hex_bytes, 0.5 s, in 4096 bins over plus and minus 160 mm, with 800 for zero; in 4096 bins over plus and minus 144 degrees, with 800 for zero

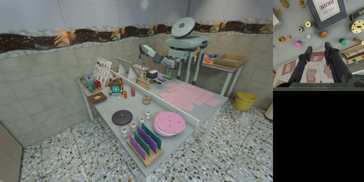R 63 490 1498, 0 100 0, 20 0 -98, 37. Base. Camera 663, -2 51 86, 100 4 0

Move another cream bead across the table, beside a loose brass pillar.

88555BB9E7FF802835B1C800800800
